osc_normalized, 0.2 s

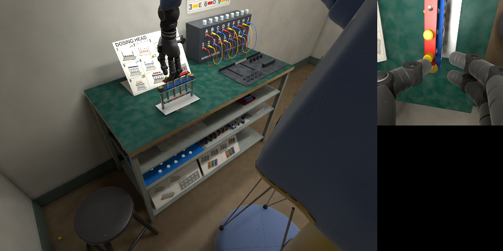R 702 65 1018, 15 -2 -99, -99 8 -15, 24, tips 0 -24 177, 15 22 178, -15 23 178. Base. Camera 25 554 1474, 54 -49 -68, -67 -74 -1

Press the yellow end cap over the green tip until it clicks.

[-0.001, -0.012, 0.002, 0.000, 0.000, 0.000, 0.68, 0.000, 0.000, 0.000, 0.000, 0.000, 0.000, 0.000, 0.000, 0.000, 0.000, 0.000, 0.000]
